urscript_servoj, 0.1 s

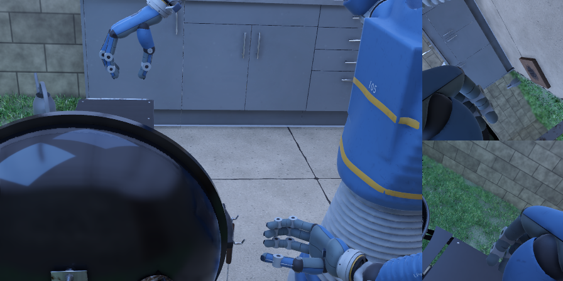R joints 130 13 25 77 -58 -26 45, 891 -195 930, 4 8 -100, 100 0 4, 60, tips 26 32 198, 38 118 200, 7 118 200, -22 119 194. L joints 12 70 106 107 -137 37 -97, 474 274 564, 96 -27 -7, 28 95 12, 70, tips 26 -26 198, 37 -123 200, 7 -122 200, -22 -123 194. Torso joints 125. Camera 805 1404 1469, -11 -89 -44, -99 10 5
servoj([2.2626, 0.2348, 0.4392, 1.3392, -1.0110, -0.4481, 0.7799]) # right
rq_move(155) # right
set_thumb([0.026, 0.032, 0.198]) # right
set_index([0.038, 0.118, 0.200]) # right
set_middle([0.007, 0.118, 0.200]) # right
set_ring([-0.022, 0.119, 0.194]) # right
servoj([0.2109, 1.2131, 1.8417, 1.8612, -2.3997, 0.6399, -1.6878]) # left
rq_move(138) # left
set_thumb([0.026, -0.026, 0.198]) # left
set_index([0.037, -0.123, 0.200]) # left
set_middle([0.007, -0.122, 0.200]) # left
set_ring([-0.022, -0.123, 0.194]) # left
set_torso([0.125])

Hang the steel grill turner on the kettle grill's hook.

halt
